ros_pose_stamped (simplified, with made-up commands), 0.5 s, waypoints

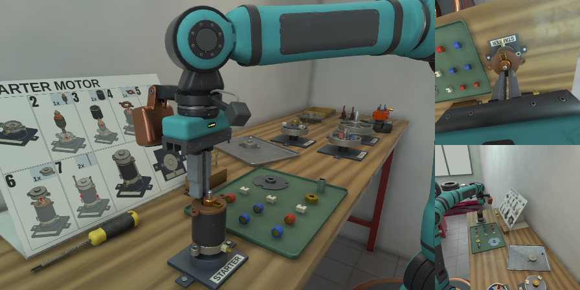R 570 418 130, -2 1 -100, 26 97 0, 6. Camera 387 825 339, 34 -90 -29, -93 -36 3
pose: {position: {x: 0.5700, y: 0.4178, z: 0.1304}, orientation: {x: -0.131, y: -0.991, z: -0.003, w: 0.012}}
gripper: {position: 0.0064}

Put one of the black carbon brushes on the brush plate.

pose: {position: {x: 0.5696, y: 0.4157, z: 0.1292}, orientation: {x: -0.131, y: -0.991, z: -0.003, w: 0.012}}
gripper: {position: 0.0134}
